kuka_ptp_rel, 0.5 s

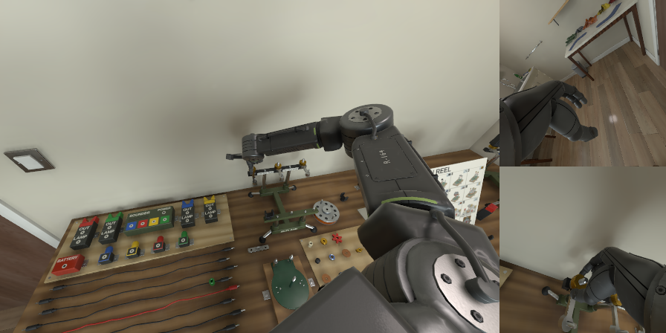R joints 93 50 -119 92 50 -62 96, 593 -324 1021, -1 -1 -100, 81 -58 0, 16, tips 12 19 105, 12 59 106, 6 38 53, -8 36 48, -18 35 43. L joints 108 71 -127 61 67 -74 91, 469 686 1108, -1 0 -100, 8 -100 0, 44, tips 12 -11 105, 20 -67 105, 6 -68 105, -8 -34 55, -18 -33 50. Torso joints 868. Base. Head -30 43. Camera 126 -40 1544, 63 -37 -68, -51 -86 0

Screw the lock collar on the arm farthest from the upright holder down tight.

R: PTP_REL {A1 0.38, A2 4.91, A3 -1.09, A4 -9.19, A5 45.08, A6 26.80, A7 -84.42}
R: GRIP(20.9)
R: SET_thumb({thumb_x 0.1, thumb_y -3.0, thumb_z 0.1})
R: SET_index({index_x 0.2, index_y 2.4, index_z 0.0})
R: SET_middle({middle_x 0.0, middle_y 0.0, middle_z 5.2})
R: SET_ring({ring_x 0.2, ring_y -1.3, ring_z 4.6})
R: SET_little({little_x -0.3, little_y -2.0, little_z 4.2})
L: PTP_REL {A1 0.23, A2 -0.29, A3 -0.58, A4 -0.35, A5 0.43, A6 0.22, A7 -0.10}
L: GRIP(44.4)
